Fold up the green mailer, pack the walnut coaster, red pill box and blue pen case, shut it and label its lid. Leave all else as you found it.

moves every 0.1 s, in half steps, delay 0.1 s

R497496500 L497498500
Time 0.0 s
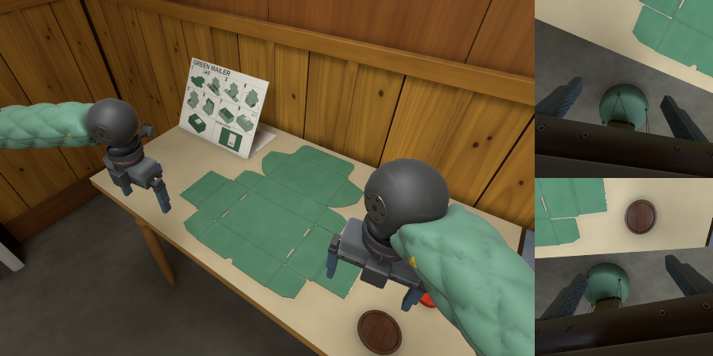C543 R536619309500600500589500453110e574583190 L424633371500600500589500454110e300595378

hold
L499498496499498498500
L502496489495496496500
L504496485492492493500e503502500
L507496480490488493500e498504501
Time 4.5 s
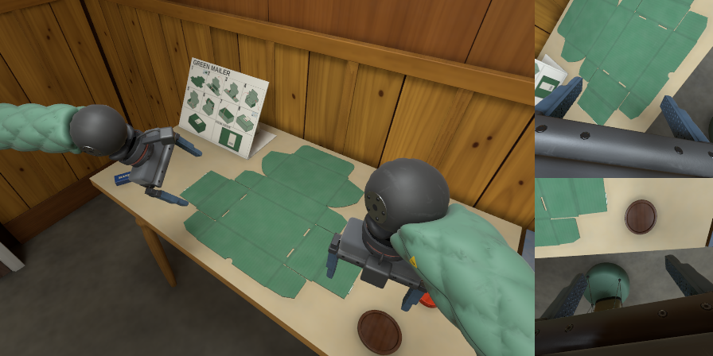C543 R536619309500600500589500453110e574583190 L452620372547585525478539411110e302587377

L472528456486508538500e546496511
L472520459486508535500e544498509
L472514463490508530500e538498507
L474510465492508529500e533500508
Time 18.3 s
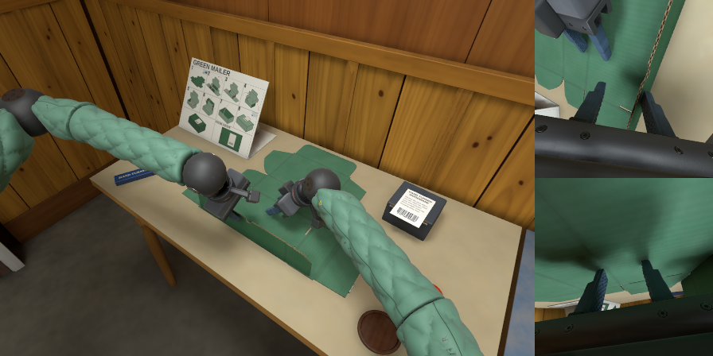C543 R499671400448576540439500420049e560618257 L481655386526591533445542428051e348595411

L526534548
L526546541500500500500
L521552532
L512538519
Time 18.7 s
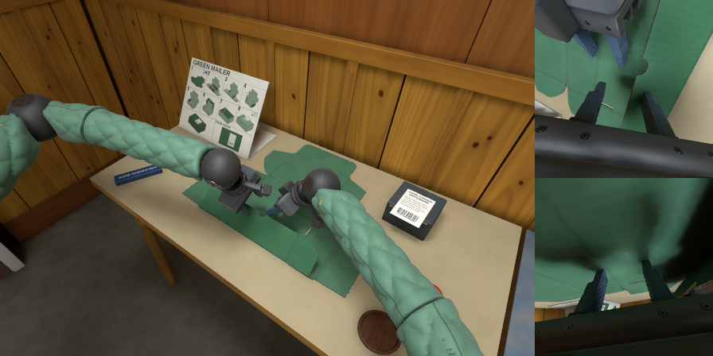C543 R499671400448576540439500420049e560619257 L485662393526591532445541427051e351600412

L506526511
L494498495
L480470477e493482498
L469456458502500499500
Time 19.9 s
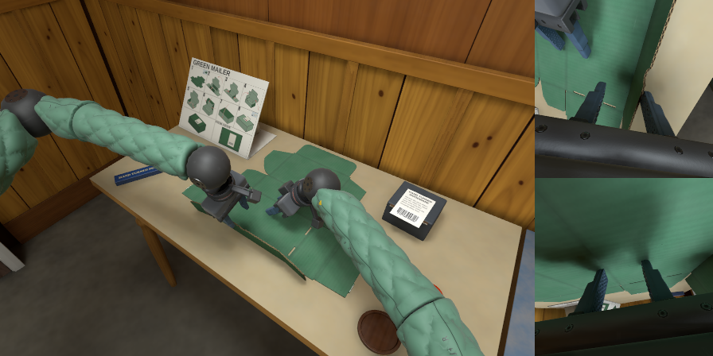C543 R499671400448576540439500420049e560618257 L476655377517596522442527423050e349596411

L499498498
L499500498
hold
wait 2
R493500498 L496476495495470496530e506490498
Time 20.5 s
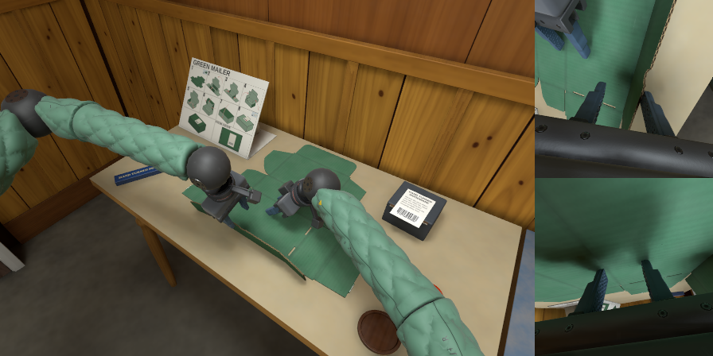C543 R499671400448576540439500420049e560618257 L476655377517596521442527423050e349596411

R500482497498500497500 L495458494487442492500e509484496
R538460501487506490500 L501454494486434491500e515490496
R579446506478512484500 L508464497487436492500e525496496
R597450513474514479500 L523478500485436494500e535500496
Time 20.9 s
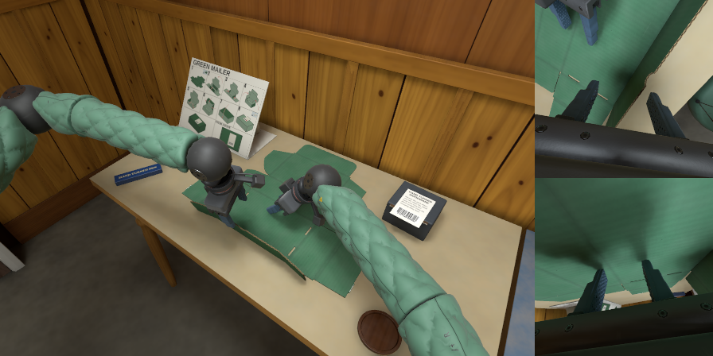C543 R502668400451579537438499421050e560614257 L476649376514597520471523407079e350593411

R595468517474514479500 L536492505484436492500e542510496
R596482528474514479500 L542502509486432491500e545516496
R598496537474514479500 L538512507487430492500e543520498
R597504543474516479500 L530528503488432491500e539528498
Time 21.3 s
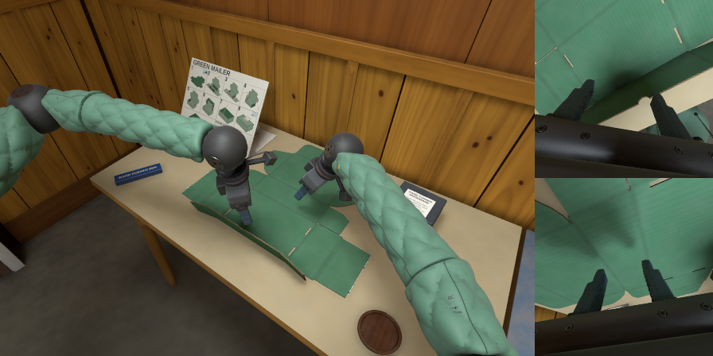C543 R523661405467591525430494429050e555602265 L483646377511598515520513403080e357592410

R600508547473516478500 L523540500490430493500e534530499
R602512549473516478500 L517546502490430493500e532532499
R602510549473516478500 L516552501492434493500
R588512541476514481500 L509572498496460495500
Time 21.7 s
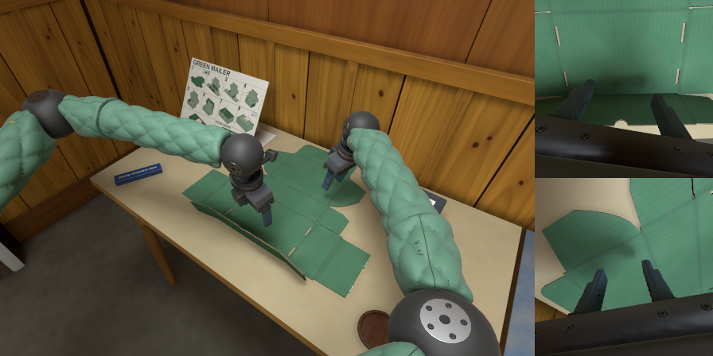C543 R548663416484598507420492440050e540599288 L489656378509599512571502430080e364598409

R571514534480512483500 L505586496
R540530517 L500570497499498498500
R512542503498502494500 L499538498e508530501
R504530495 L500524497e506520501
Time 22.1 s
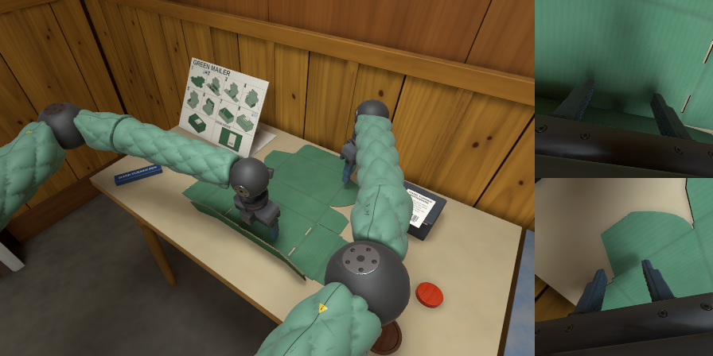C543 R561668422493600496415492447050e529604301 L490672378509599511579500439080e366606410

L500520497e512520499
L499522498
hold
L499522498
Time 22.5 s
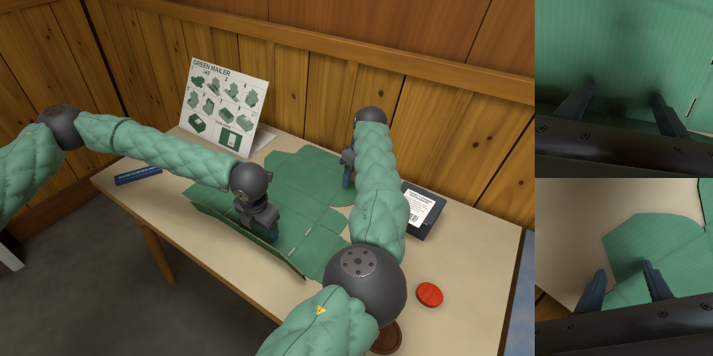C543 R561671422494600497415493447050e529605302 L490673378509599512579500439080e366606410

hold
hold
hold
R499496496
R501496494
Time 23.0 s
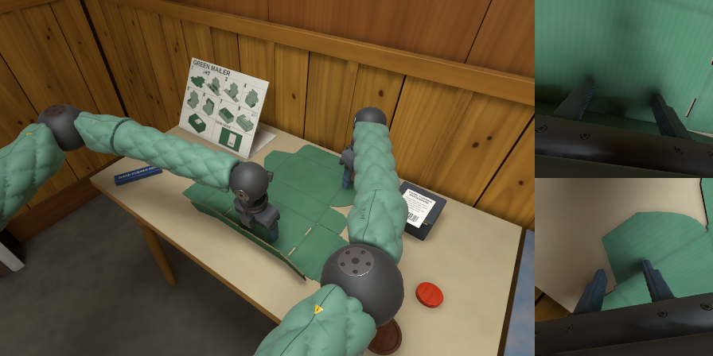C543 R561671422494600496415493447050e529605302 L490673378509599512579500439080e366606410

hold
hold
hold
R495506496
R491514492
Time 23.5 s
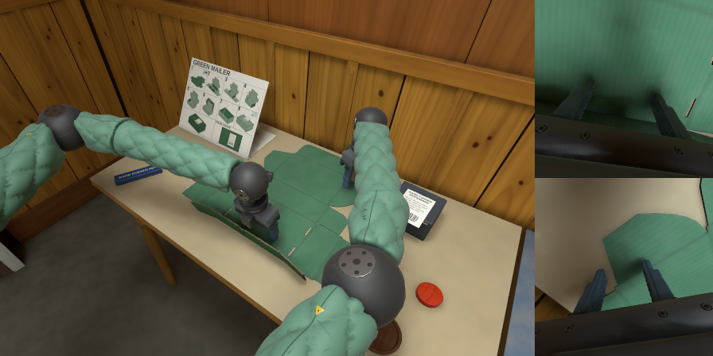C543 R561671422494600497415493447050e529605302 L490673378509599512579500439080e366606410

R488512487
R485502486
R487500490
hold
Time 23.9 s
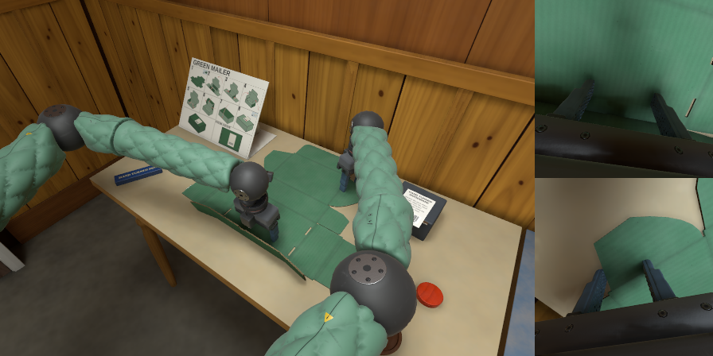C543 R559673421495600497415494447052e532605299 L490673378509599511579500439080e366606410

R494490495500500503500
R492478493504500505500
R492470493507500502500
R492470493507498500500
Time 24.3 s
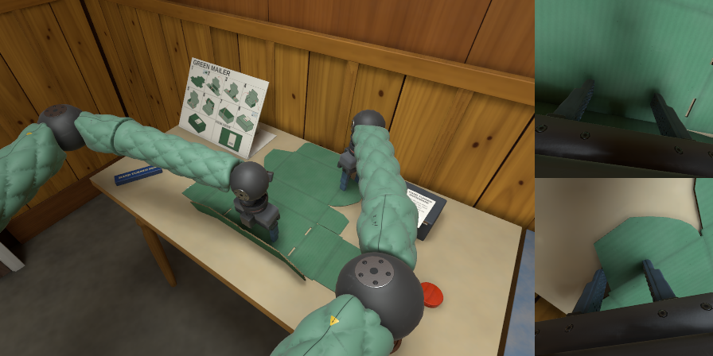C543 R559670420495600500415496447052e535603296 L490673378509599511579500439080e366606410

R492472493507498500500
R491472492509500498500
R491474492510500497500
R491472492510500497500
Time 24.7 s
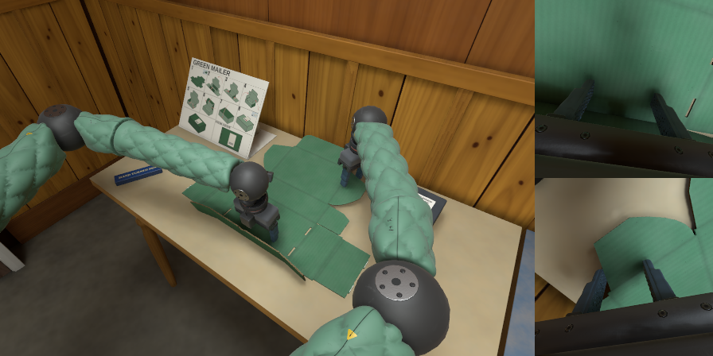C543 R559665420497600507416501446052e538599291 L490673378509599511579500439080e366606410

R487464490514500495500e514482475
R484456485518498491500
R483454480522498489500
R480456477522498489500
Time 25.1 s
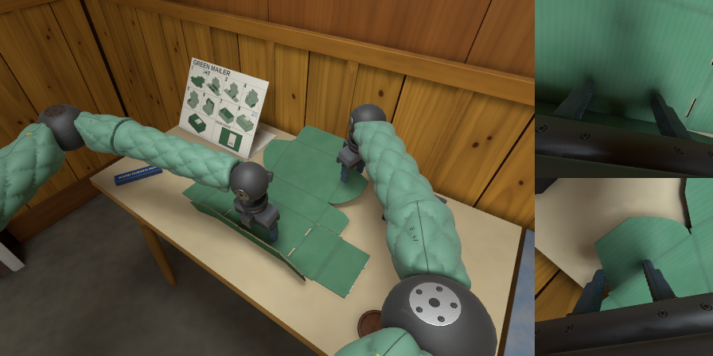C543 R557658418504598520417514447052e543593282 L490673378509599511579500439080e366606410

R478458477521496492500
R475462474521494492500
R473464470523494490500
R475472474520496493500
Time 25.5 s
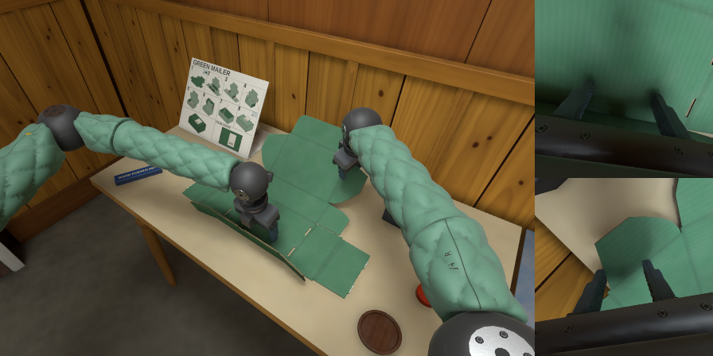C543 R553648412512591539421533448051e552585264 L490673378509599511579500439080e366606410

R497498500493498510500
R519526528465498526500
R525544541457498532500
R522544536460500530500
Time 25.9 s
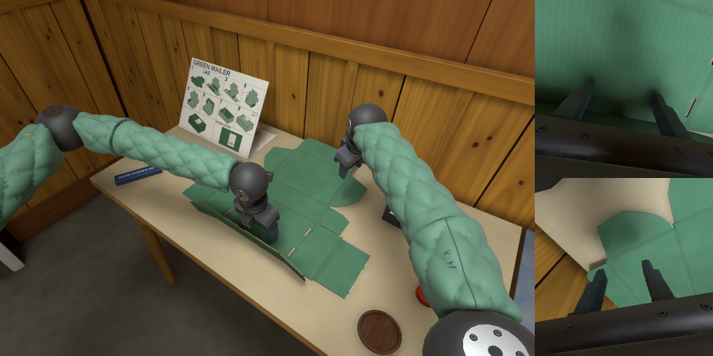C543 R555651415501596527419517444050e550588270 L490673378509599511579500439080e366606410

R519540526465502526500
R513542520470502517500
R511546514476502508500
R510546510481502504500
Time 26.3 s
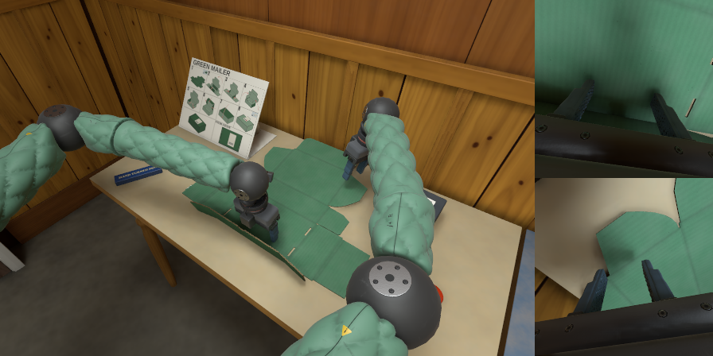C543 R559661420485599504418489444050e536600293 L490673378509599511579500439080e366606410

R505548506481502504500
R499540498484502502500
R495530494487500500500
R500514490
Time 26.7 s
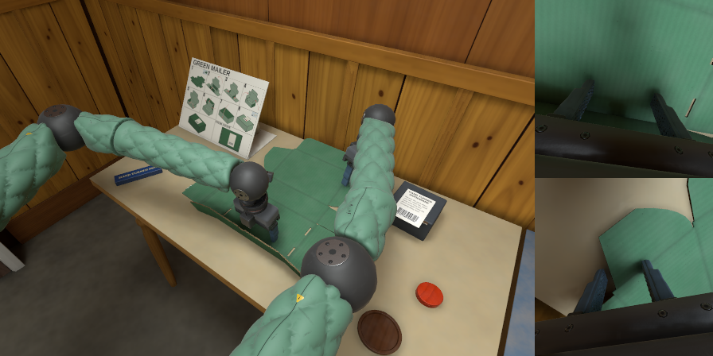C543 R561671422481598490417479448050e520611311 L490673378509599511579500439080e366606410

R494504492
hold
hold
R496500488
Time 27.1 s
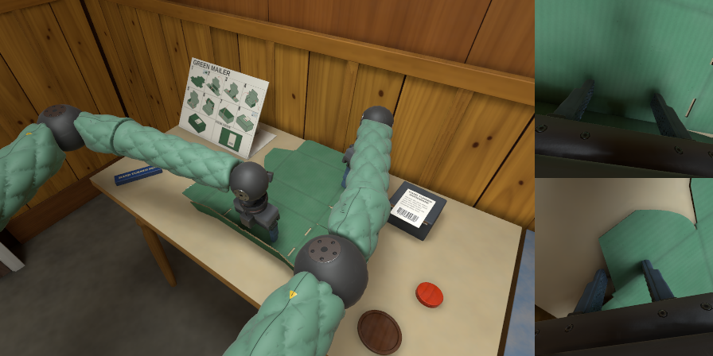C543 R560672422482598489418479448050e520612311 L490673378509599511579500439080e366606410

R492500483
R491500482500502500500
R491498482
R494486485499502506500
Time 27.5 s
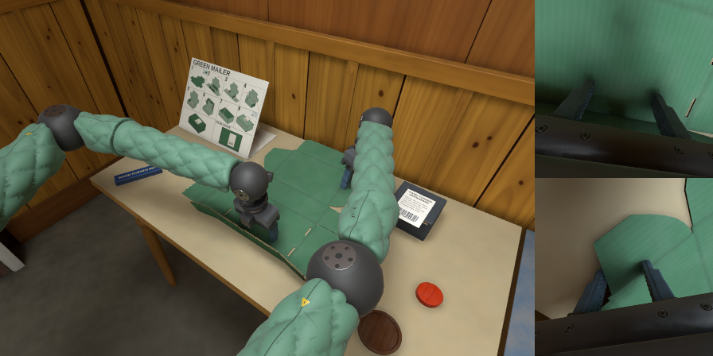C543 R559672420482598489417479448050e524610307 L490673378509599511579500439080e366606410

R493468488501500514500
R490442483504498522500
R488422477506494525500
R483414470510492523500
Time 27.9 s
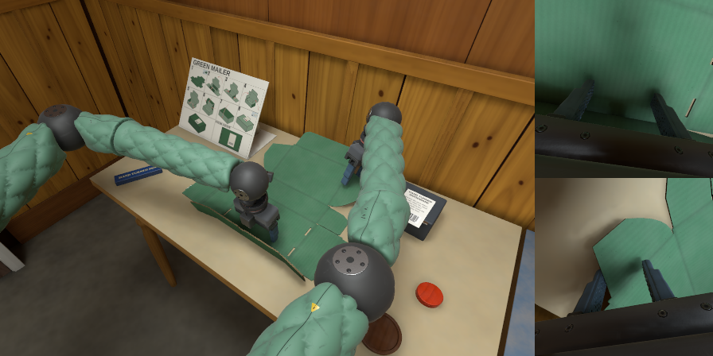C543 R558661417469595492422470446050e528606303 L490673378509599511579500439080e366606410

R478414467512490519500e526472468
R476418461512490513500
R473426458513488510500
R468430451518488504500
